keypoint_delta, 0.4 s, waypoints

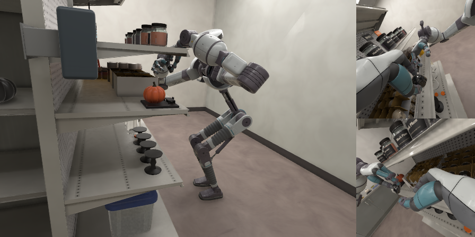R -81 127 1572, 56 46 -69, -77 -3 -64, 60, tips 61 30 150, 30 90 155, 6 130 155. L -47 86 1441, -25 95 19, 57 30 -77, 21, tips 21 -29 153, 23 -84 155, 9 -56 79. Camera 1217, 2 29 96, 100 -7 0

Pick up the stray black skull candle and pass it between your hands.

R505491483498502498487504497t500500500i500500500m500500500 L494494544492495515507503490t501487497i502511498m500500500
